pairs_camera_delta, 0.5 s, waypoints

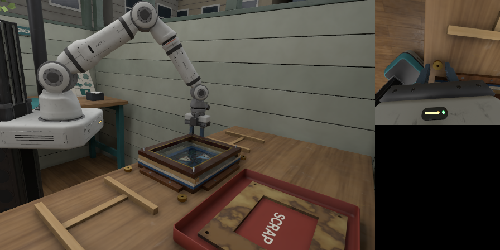R 42 69 1019, -5 97 25, 89 16 -44, 38. Base. Camera 351, 5 -96 -26

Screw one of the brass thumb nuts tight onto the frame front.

position x=+0 y=+12 z=+3 rotation rx=+0.0 ry=+0.0 rz=-0.1 grip=-38 | base forward=+0 left=+0 turn_left=+0.0
